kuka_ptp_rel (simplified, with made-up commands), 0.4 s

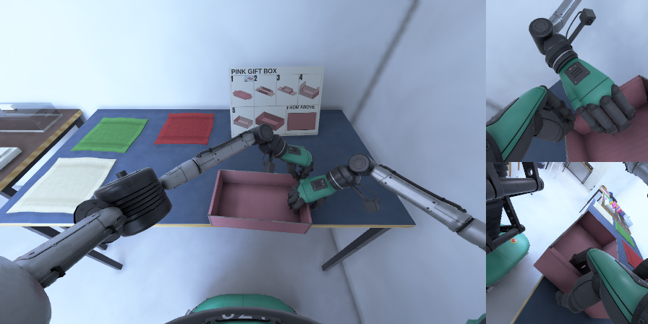R joints 29 55 -44 96 96 -68 -76, 395 -196 31, -1 5 -100, -8 100 5, 34, tips 15 22 124, 21 71 125, 4 71 125, -12 72 122, -27 73 109. L joints 60 -1 -68 54 93 -53 -59, 481 -193 87, -2 -25 -97, 5 97 -25, 0, tips 14 -39 124, 22 -48 125, 4 -49 125, -12 -51 122, -28 -53 110. Torso joints 302. Base. Head 0 44. Camera 109 1 576, 67 0 -74, 0 -100 0

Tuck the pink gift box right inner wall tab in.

R: PTP_REL {A1 -0.19, A2 0.26, A3 -0.01, A4 0.65, A5 -0.18, A6 0.27, A7 0.37}
L: PTP_REL {A1 1.35, A2 4.64, A3 0.12, A4 9.33, A5 -2.49, A6 -0.51, A7 7.94}
L: GRIP(49.3)
L: SET_thumb({thumb_x 0.3, thumb_y 26.5, thumb_z 1.1})
L: SET_index({index_x -0.5, index_y -27.0, index_z -0.1})
L: SET_middle({middle_x -0.1, middle_y -24.2, middle_z 0.0})
L: SET_ring({ring_x 0.1, ring_y -26.4, ring_z -0.2})
L: SET_little({little_x 0.4, little_y -25.6, little_z -0.5})
